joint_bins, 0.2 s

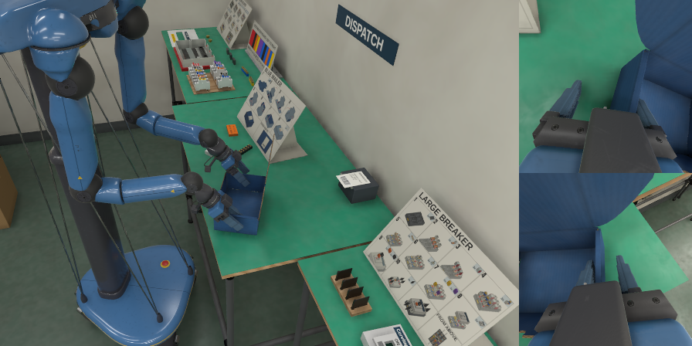R joints -16 -13 105 -12 -51 14, 499 -131 68, 69 3 -73, 10 -99 4, 40. L joints -15 -13 104 -12 -51 31, 486 144 47, 66 -1 -75, 15 -98 14, 85. Torso joints 799. Base. Camera 639 -1104 1076, -6 78 -63, 99 11 4

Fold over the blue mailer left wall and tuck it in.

128 128 127 128 129 128 96 128 128 127 128 129 129 219 128 128 128 128
